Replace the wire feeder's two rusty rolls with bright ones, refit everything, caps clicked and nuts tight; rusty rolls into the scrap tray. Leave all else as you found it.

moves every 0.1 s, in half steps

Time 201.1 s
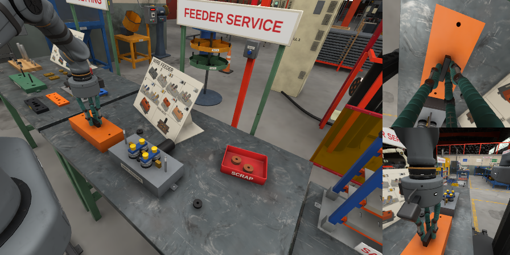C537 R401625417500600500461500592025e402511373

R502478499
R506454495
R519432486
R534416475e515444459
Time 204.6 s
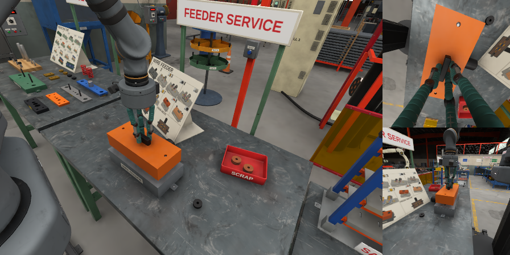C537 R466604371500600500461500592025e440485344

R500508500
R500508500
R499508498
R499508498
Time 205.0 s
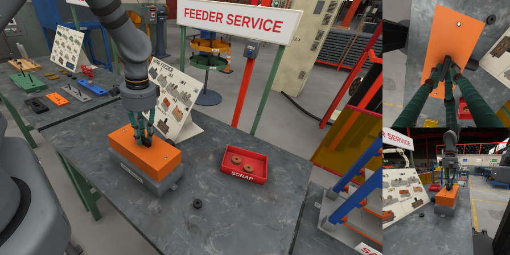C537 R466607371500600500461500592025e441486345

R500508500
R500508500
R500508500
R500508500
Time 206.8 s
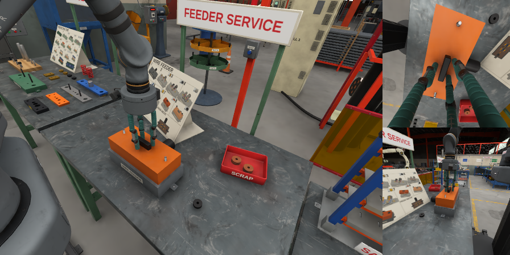C537 R466609371499600499461500592045e442488347

hold
R500484500502500499500
R500460500502500499497
R492452519500476500500
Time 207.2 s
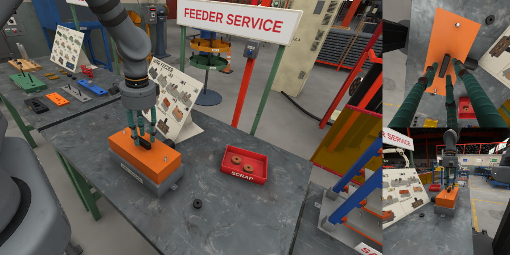C537 R466604371500600500459500591044e440485345

R481458549500444500500
R474480576499422498500
R468502594499414498500
R464518599498412501500
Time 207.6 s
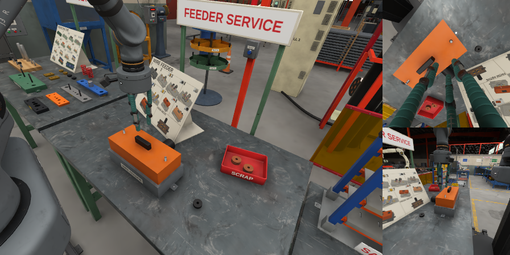C537 R460601389501600499415501553042e436485351

R465524601501410502500
R466532598501410502500
R468542594503412500500
R470558584503412500500
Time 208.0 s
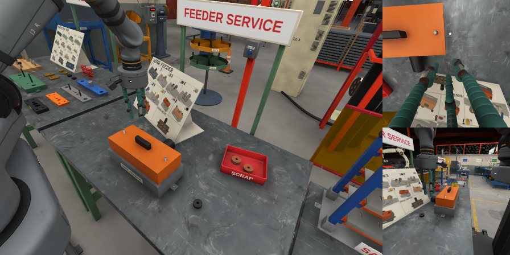C537 R452609409501600499401500487042e435495367

R475574571503412500500e499568558
R482584556503414500500e499576553
R483584545503420500500
R490572530503438500500
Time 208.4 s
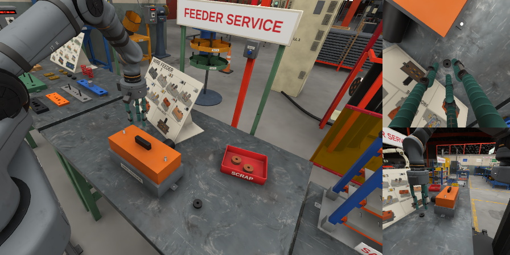C537 R448626421501600498427499432042e435510379

R496556515503458500500
R499534506504478502500
R500514500503492500500
hold
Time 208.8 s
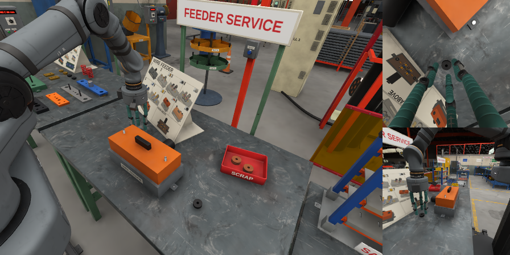C537 R448632422500600500438500422042e436516382

R500500500
hold
hold
R498514501
R497528502
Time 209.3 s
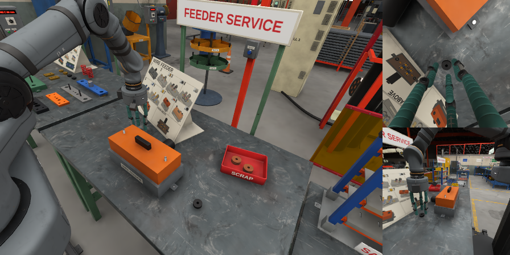C537 R448633422500600500438500422042e436517382

R500530503
R501524502
R500514500
hold
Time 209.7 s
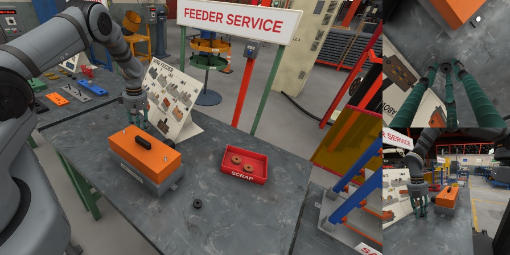C537 R448639422500600500438500422042e437521384

hold
R502500499500500500478
hold
hold
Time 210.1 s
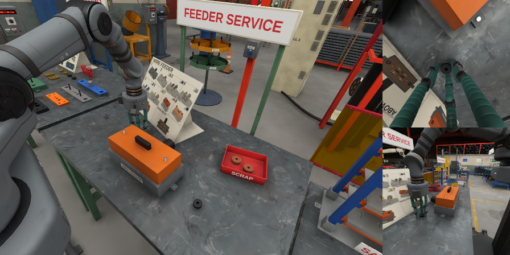C537 R448639422500600500438500422033e437521384

hold
hold
hold
hold
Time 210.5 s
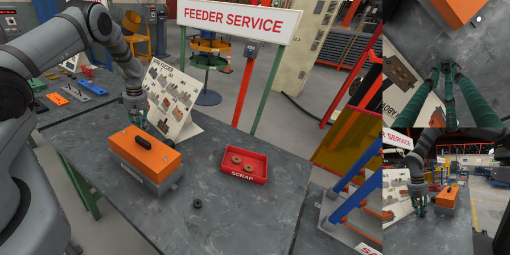C537 R448639422500600500438500422028e437521384

R500500500500500500490
hold
hold
hold
hold
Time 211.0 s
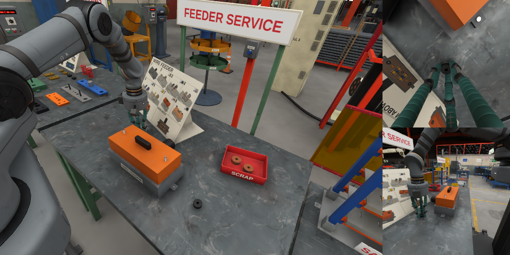C537 R448639422500600500438500422027e437521384

R500480500500490500500
R498458497500478500500
R496436485500466500500
R494424472500454500500
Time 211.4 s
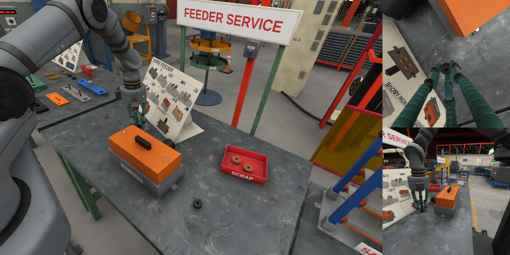C537 R447628420500600501454501411027e436513381

R493416460498446501500
R491414452497442500500
R490418443497440500500
R487424432497440500500
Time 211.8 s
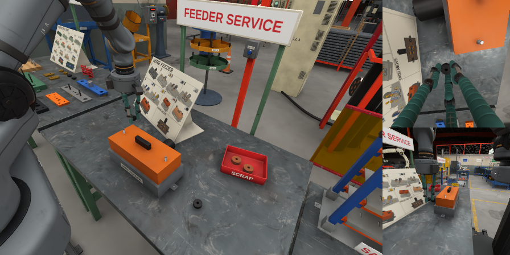C537 R445610409500600502497502400027e434495371

R484436422496440501500
R482450416494440499500
R484464418497446500500e479454438
R485476429497454500500
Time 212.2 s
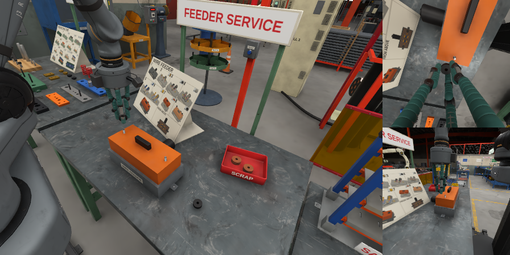C537 R442600392500600502538502408027e430481356

R490498453497468500500
R496518478497480500500
R500518493
hold
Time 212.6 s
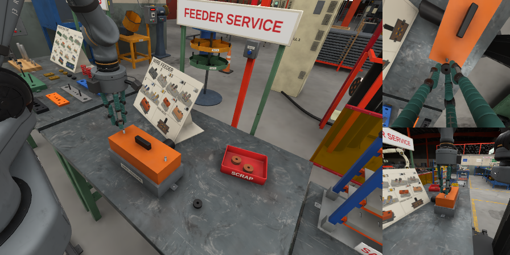C537 R441602387500600500550500413027e430480354

R499500498500498500500
hold
R500500500500500500500
hold
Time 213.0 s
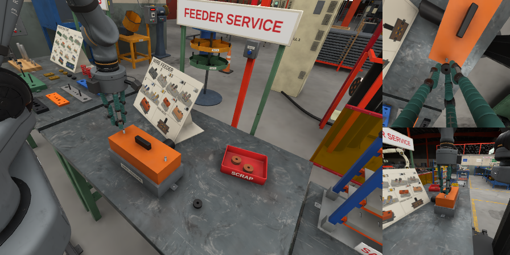C537 R441602387500600500550500414027e430480354

hold
hold
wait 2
R502502499
R506504498
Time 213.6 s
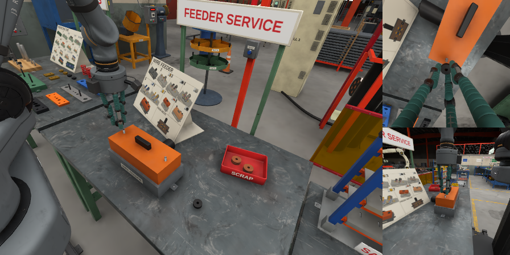C537 R441602387500600500550500414027e430480354

R508506497
R509508498
R509508498
R506506498
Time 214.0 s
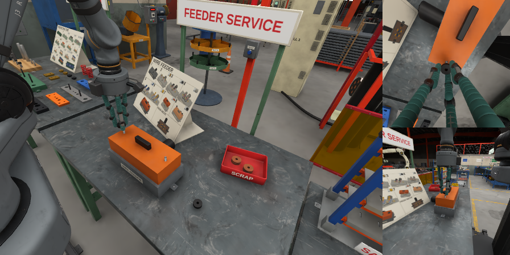C537 R443604387500600500550500414027e431481355

R506508498
R506510498
R504510499
R502510499
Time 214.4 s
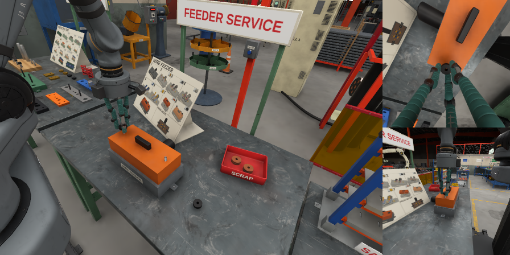C537 R444606386500600500550500414027e433482356

R500510500
R500510500
R500510500
R500510500
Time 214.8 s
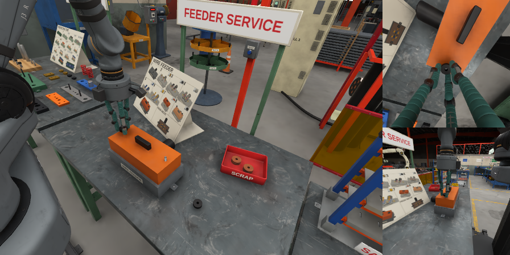C537 R444608386500600500550500413027e433483358

R500508500
hold
hold
R500504500500546500500
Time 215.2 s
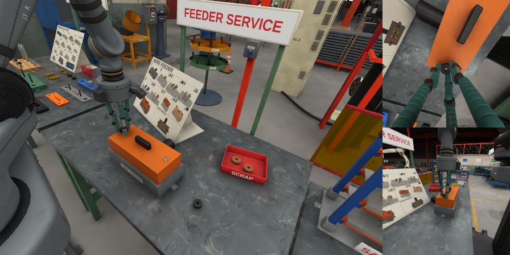C537 R444608386500600500550500414027e434483358

R500504500500594500500
R500504500500610500500
R500504500500612500500
R500504500500612500500
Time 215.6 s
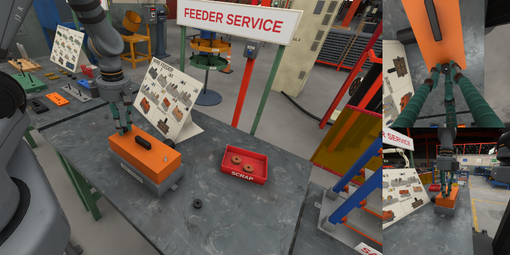C537 R444608386500600500477500403027e432484357

R500504500501612502500
R500504500501612502500
R500504500501612502500e490510493
R500502500501612502500
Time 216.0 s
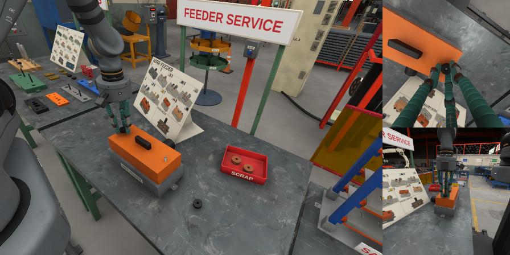C537 R444609386500600500412500453027e430485356

R500502500501612502500
R500502500501612502500
R500502500501610502500
R500502500501610502500
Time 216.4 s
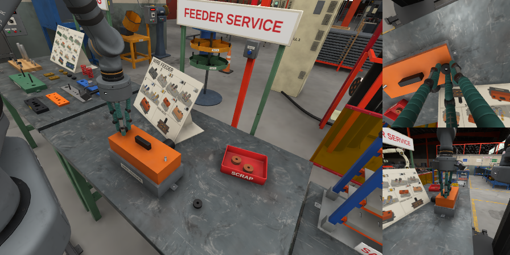C537 R444609386500600499406501534027e429487355

R500502500503612500500
R500502500503612500500
R500502500503610500500
R500502500501610502500e492510489
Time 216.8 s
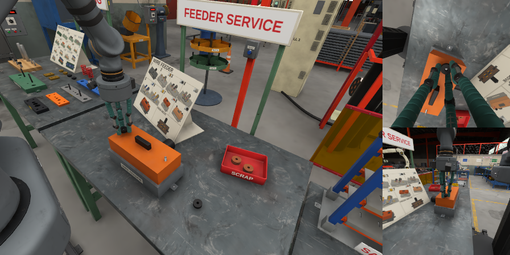C537 R444609386500600500463501593027e428487355

R500502500501612502500
R500502500503612500500
R500502500503610500500
R500502500500610500500
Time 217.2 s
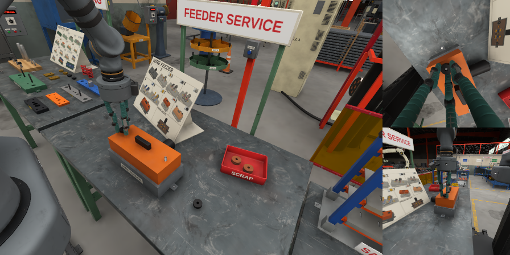C537 R444609386500600500545500589027e426489353

R500502500500612500500
R500502500503612500500
R500502500500610500500
R500502500500610500500
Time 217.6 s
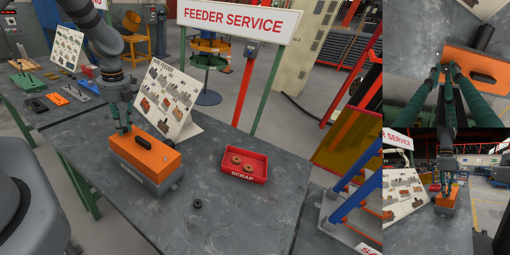C537 R444609386500600500597500526027e425490352

R500502500501604502500
R500502500500564500500
hold
hold
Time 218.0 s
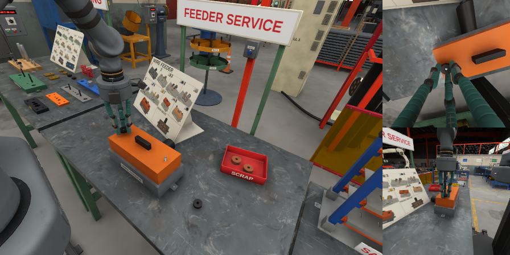C537 R444609386500600500597500477027e425491352

hold
R500502500500450500511e499504498
R500502500500400500500
R500502500500382500500
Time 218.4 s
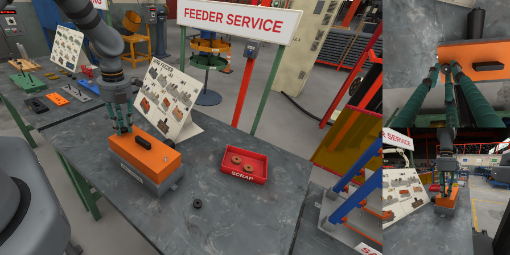C537 R444609386500600500599500512036e425491352

R500500500500380500500
R500500500500382500500
R500500500500384500500
R500500500500382500500
